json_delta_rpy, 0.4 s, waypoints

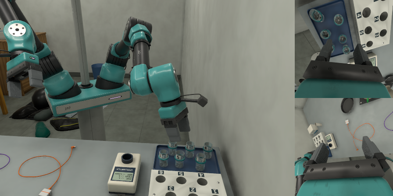R 583 -346 285, 63 -11 -77, -65 -61 -45, 94. L 857 62 137, 31 15 -94, 44 -90 1, 61. Camera 1348 -350 542, -79 46 -40, 51 86 0

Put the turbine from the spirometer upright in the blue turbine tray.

{"left": {"position": {"x": -20.5, "y": -9.7, "z": 29.6}, "rotation": {"roll": 0.0, "pitch": 0.2, "yaw": 0.0}, "grip": 1.00}}
